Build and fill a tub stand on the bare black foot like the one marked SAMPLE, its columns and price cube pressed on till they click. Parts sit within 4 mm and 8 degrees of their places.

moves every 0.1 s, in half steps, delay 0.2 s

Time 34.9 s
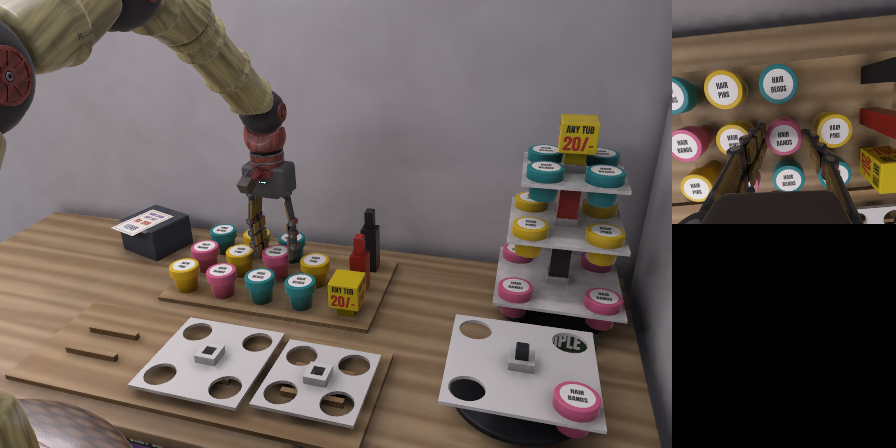C526 R464629502500600500593500464057e436498417

R561422450
R579446437
R587462431
R590478425
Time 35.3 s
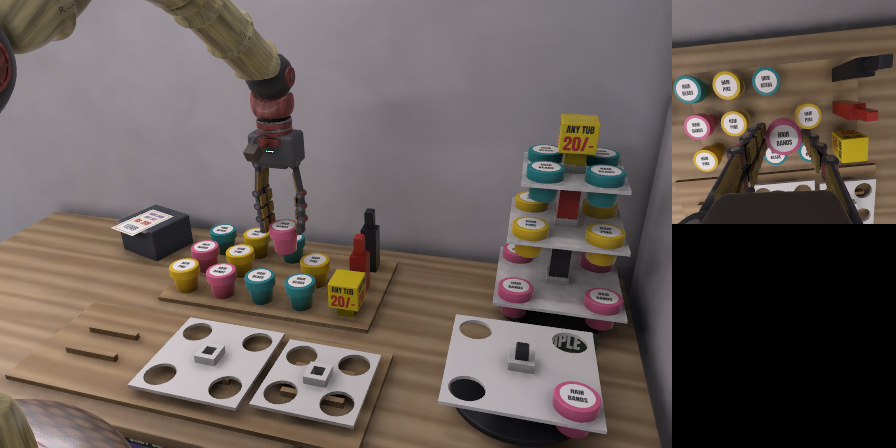C526 R474612494500600500593500464057e440488407

R591486427
R590494425
R593498425
R593502425
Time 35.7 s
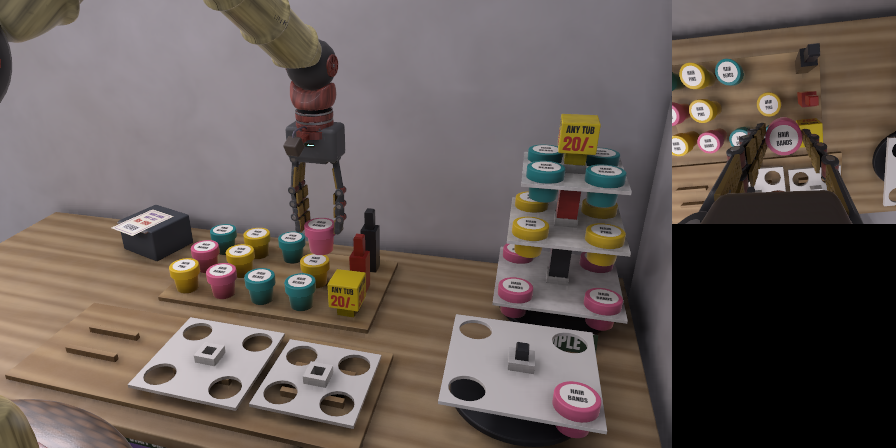C526 R493609479499600500593500464057e448485399

R593506425
R590512425
R590512425
R588514427500498497500
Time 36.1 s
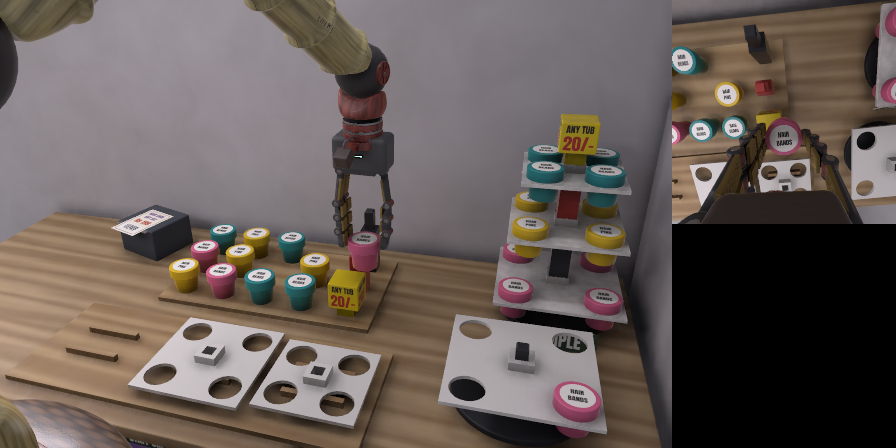C526 R512610464499600500593501464057e457485392

R590514428
R588516427
R586514430
R576512437
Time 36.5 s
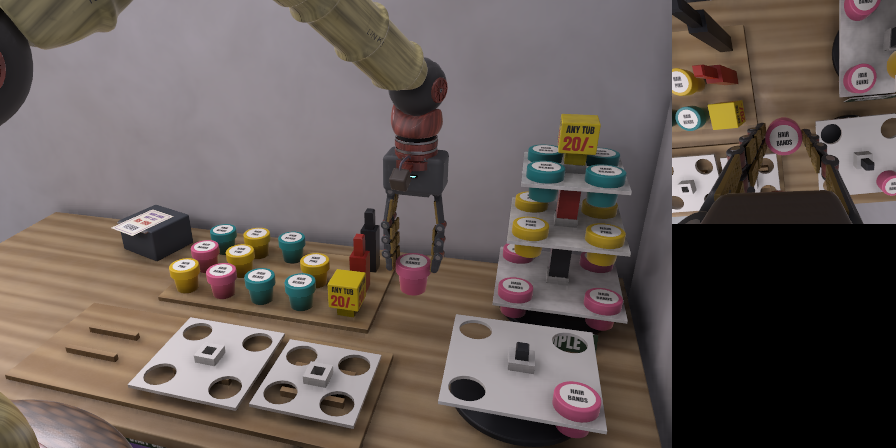C526 R532614449500600500594500465057e467488387

R564510447
R546504463
R526502475
R510498490
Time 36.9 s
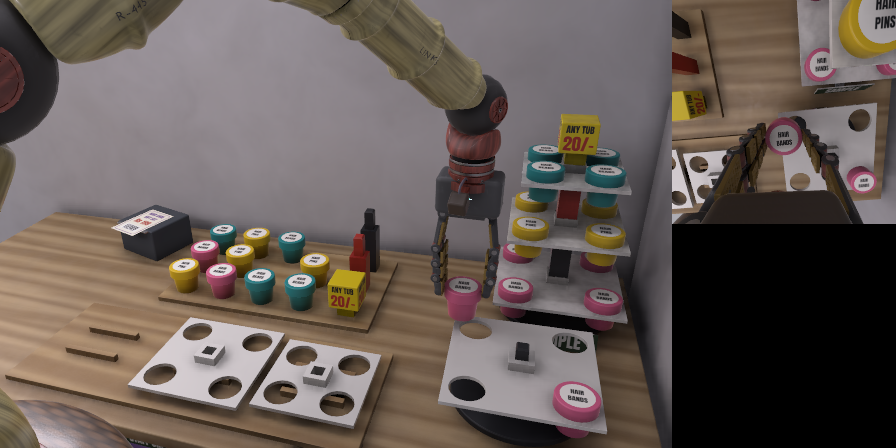C526 R548617437500600500594500465057e475492382

R501496496
hold
hold
hold
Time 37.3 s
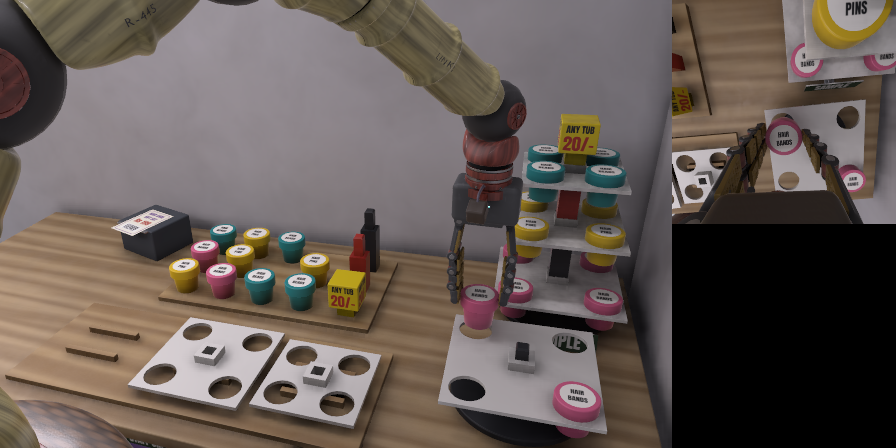C526 R550618435500600500594500465057e476493382

hold
R494496500
R493496502
hold
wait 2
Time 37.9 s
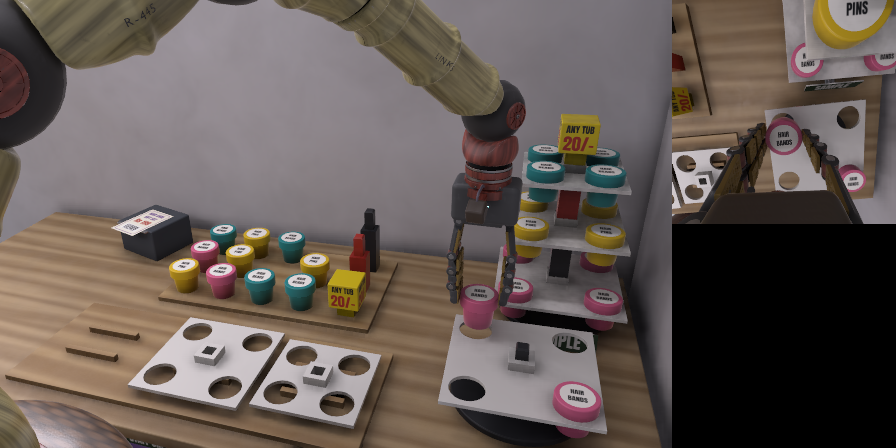C526 R550618435500600500594500465057e476492382

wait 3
R496506499
R496520499
R496530499
R497532500
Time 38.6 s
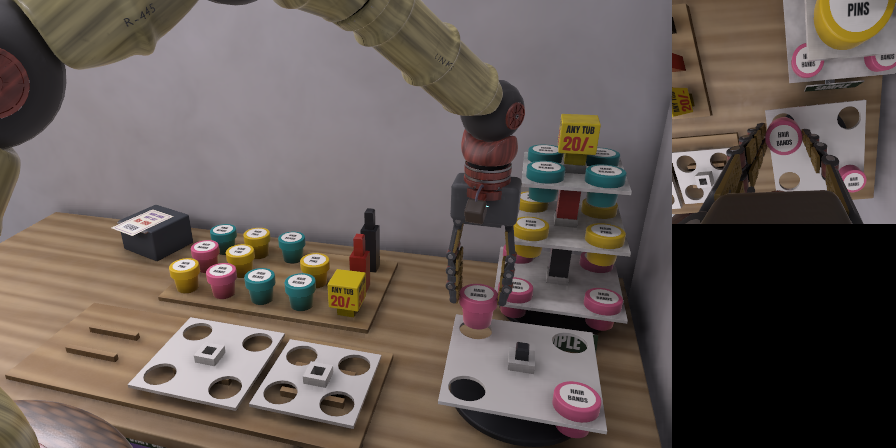C526 R550619435500600500594500465057e476493383

R497532500
R497532500
R497524497
R497516497500500500511
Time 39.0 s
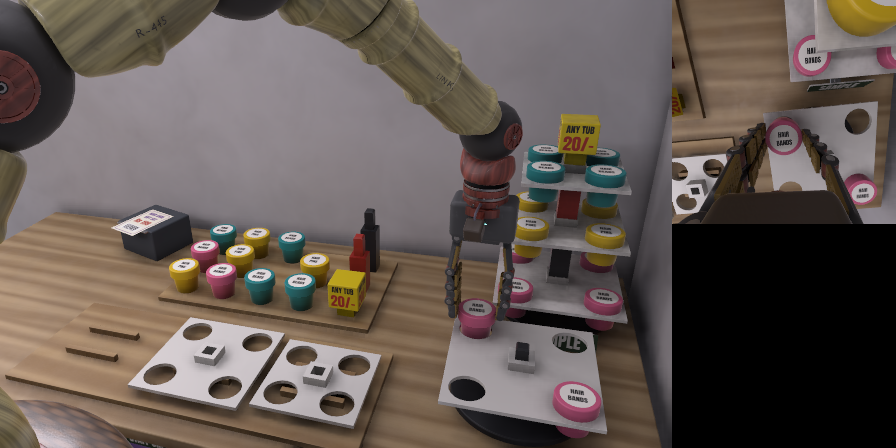C526 R550626435500600500594500465057e478497384

hold
R497498500
hold
hold
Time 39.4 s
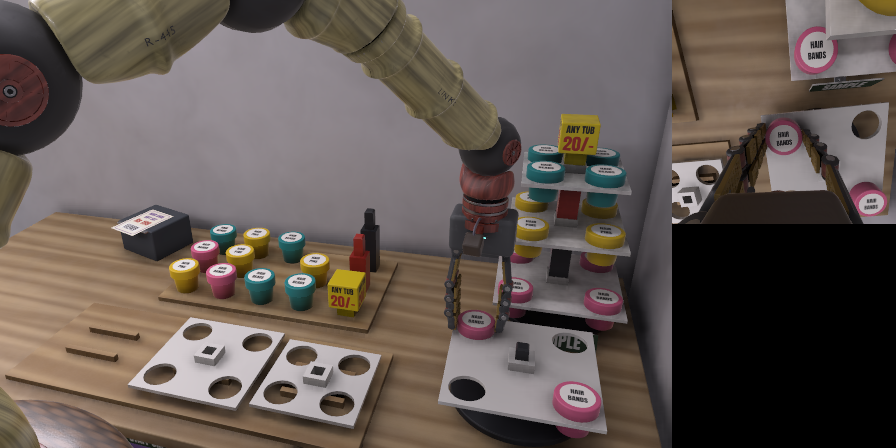C526 R550630435500600500594500465058e479499385

hold
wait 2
R497478497
R494460500
R483448506
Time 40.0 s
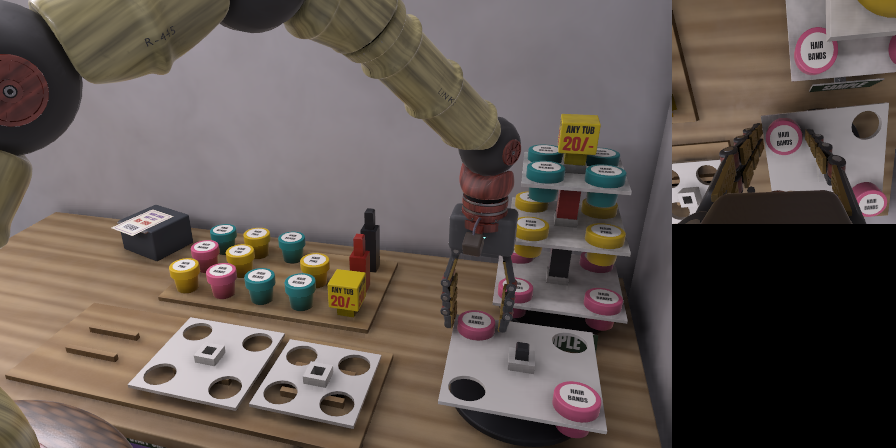C526 R550630435500600500594500465068e479498384

R464454512
R436464527
R411476542
R395488550
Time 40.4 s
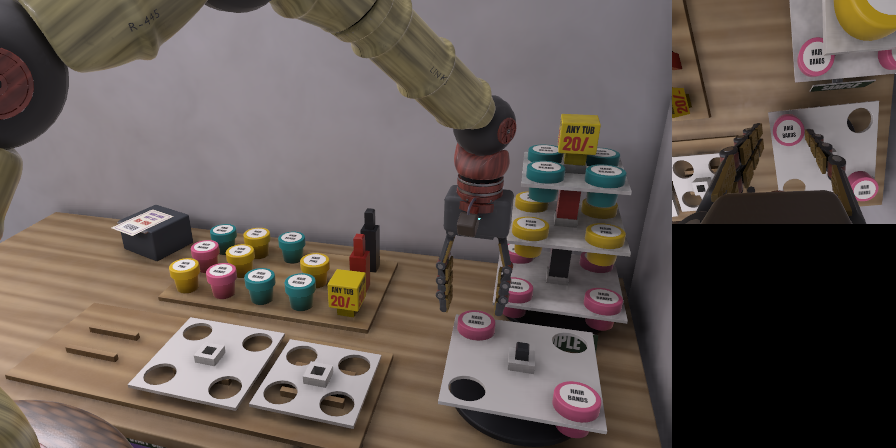C526 R545621437500600500594500465068e472491384

R394492551
R394498548
R395498547
R395500547
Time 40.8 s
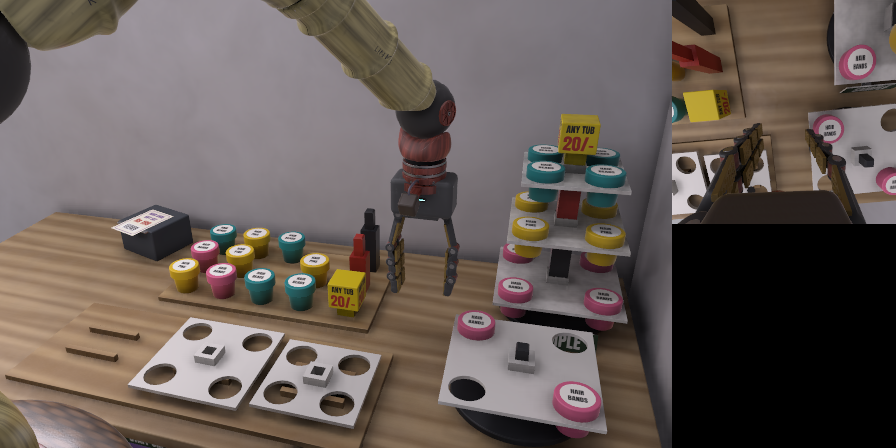C526 R524619447501600500594499465068e461486388

R395502550
R394506548
R395504550
R397506548
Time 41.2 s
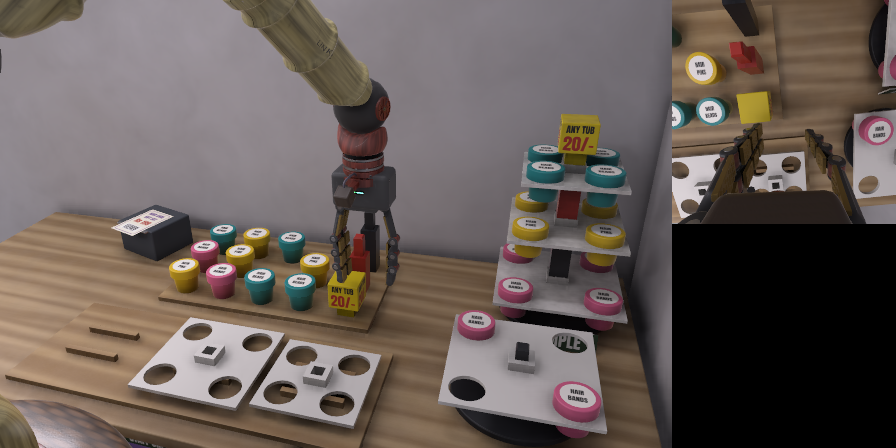C526 R502620458501600499594499465068e450483392

R397506548
R397508548
R397508548
R398508547
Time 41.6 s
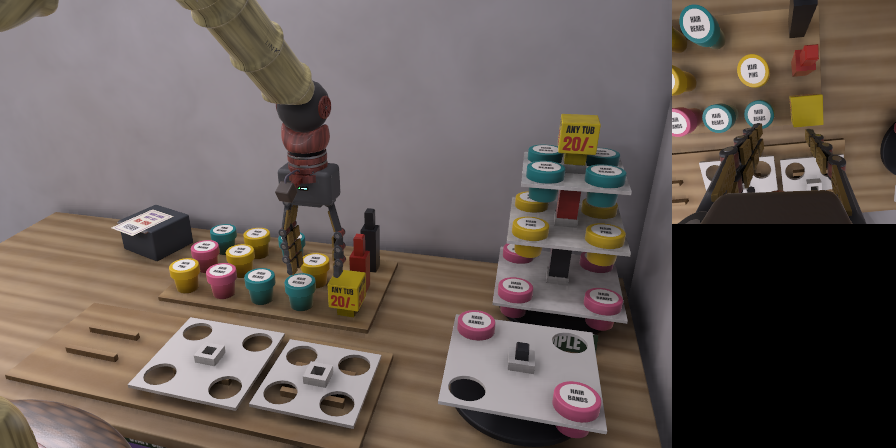C526 R480622468501600499594499465068e440483398

R398508547503502503500
R398506547
R401506547
R412506541
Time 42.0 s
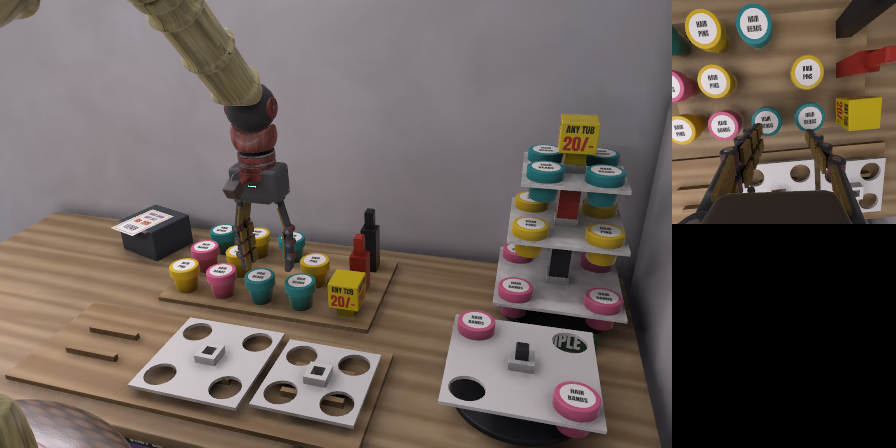C526 R458624479501600500593499464068e430485403

R427506533
R448502523
R469500512
R487498505
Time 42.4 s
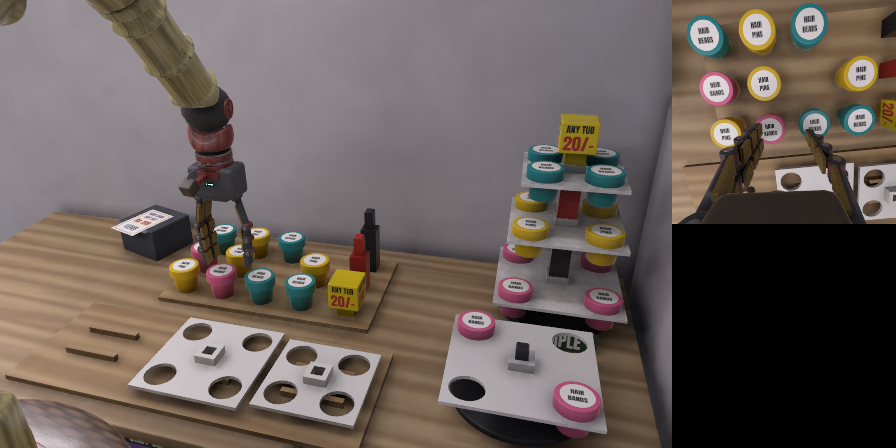C526 R441626487501600500593499464068e423487408

hold
hold
R500496497
hold
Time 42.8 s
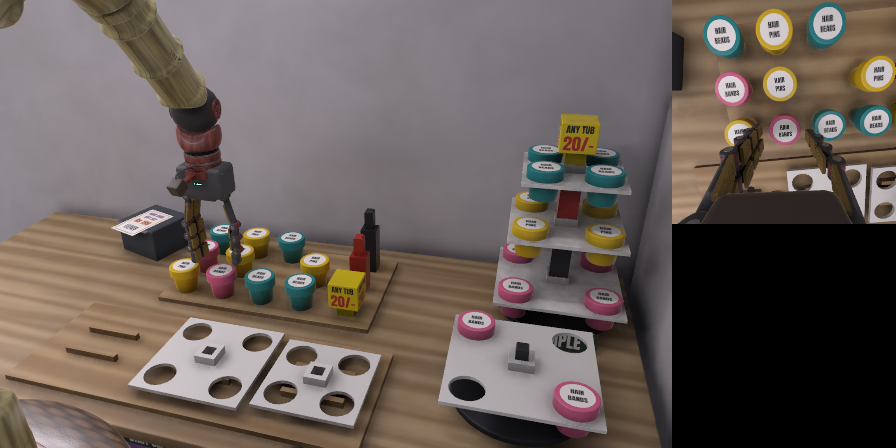C526 R438626488500600500593500464068e422487409

hold
R503496497
R504496496
hold
